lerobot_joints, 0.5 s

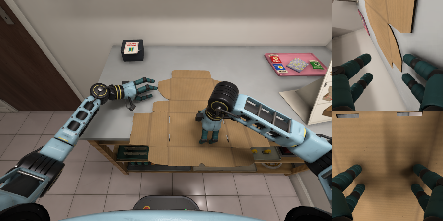R joints 40 43 -56 121 -126 101 63, 400 -151 820, 8 0 -100, -100 1 -8, 80, tips 19 -48 131, 19 48 131, -19 49 131, -19 -48 131. L joints 26 26 -27 79 -85 48 94, 597 77 848, 44 -84 -32, 13 41 -90, 49, tips 19 32 131, 19 -33 131, -19 -33 131, -19 33 131. Torso joints 652. Base. Head 1 55. Camera 125 1 1342, 58 1 -82, 1 -100 0
{"right_j1.pos": 40.5, "right_j2.pos": 43.3, "right_j3.pos": -55.9, "right_j4.pos": 120.7, "right_j5.pos": -126.1, "right_j6.pos": 100.7, "right_j7.pos": 62.5, "right_grip.pos": 71, "right_thumb_x.pos": 18.6, "right_thumb_y.pos": -48.0, "right_thumb_z.pos": 130.8, "right_index_x.pos": 18.6, "right_index_y.pos": 47.8, "right_index_z.pos": 130.8, "right_middle_x.pos": -18.6, "right_middle_y.pos": 48.7, "right_middle_z.pos": 130.7, "right_ring_x.pos": -18.6, "right_ring_y.pos": -47.6, "right_ring_z.pos": 131.1, "left_j1.pos": 26.3, "left_j2.pos": 25.8, "left_j3.pos": -27.1, "left_j4.pos": 78.5, "left_j5.pos": -84.6, "left_j6.pos": 48.3, "left_j7.pos": 93.7, "left_grip.pos": 44, "left_thumb_x.pos": 18.6, "left_thumb_y.pos": 31.8, "left_thumb_z.pos": 131.3, "left_index_x.pos": 18.6, "left_index_y.pos": -33.3, "left_index_z.pos": 131.0, "left_middle_x.pos": -18.6, "left_middle_y.pos": -33.3, "left_middle_z.pos": 131.1, "left_ring_x.pos": -18.6, "left_ring_y.pos": 33.1, "left_ring_z.pos": 131.3, "t1.pos": 652.5, "forward.pos": 0.0, "left.pos": 0.0, "turn_left.pos": 0.0, "pan.pos": 0.6, "tilt.pos": 54.6}

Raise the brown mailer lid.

{"right_j1.pos": 38.6, "right_j2.pos": 46.0, "right_j3.pos": -57.2, "right_j4.pos": 126.1, "right_j5.pos": -132.6, "right_j6.pos": 97.5, "right_j7.pos": 65.1, "right_grip.pos": 71, "right_thumb_x.pos": 18.6, "right_thumb_y.pos": -48.2, "right_thumb_z.pos": 130.8, "right_index_x.pos": 18.6, "right_index_y.pos": 48.3, "right_index_z.pos": 130.7, "right_middle_x.pos": -18.6, "right_middle_y.pos": 48.3, "right_middle_z.pos": 131.6, "right_ring_x.pos": -18.6, "right_ring_y.pos": -47.9, "right_ring_z.pos": 131.1, "left_j1.pos": 25.1, "left_j2.pos": 24.5, "left_j3.pos": -26.4, "left_j4.pos": 77.4, "left_j5.pos": -83.2, "left_j6.pos": 46.8, "left_j7.pos": 93.1, "left_grip.pos": 46, "left_thumb_x.pos": 18.6, "left_thumb_y.pos": 34.4, "left_thumb_z.pos": 131.3, "left_index_x.pos": 18.6, "left_index_y.pos": -33.7, "left_index_z.pos": 130.8, "left_middle_x.pos": -18.6, "left_middle_y.pos": -33.7, "left_middle_z.pos": 130.7, "left_ring_x.pos": -18.6, "left_ring_y.pos": 33.4, "left_ring_z.pos": 131.3, "t1.pos": 651.6, "forward.pos": 0.0, "left.pos": 0.0, "turn_left.pos": 0.0, "pan.pos": 0.5, "tilt.pos": 54.6}
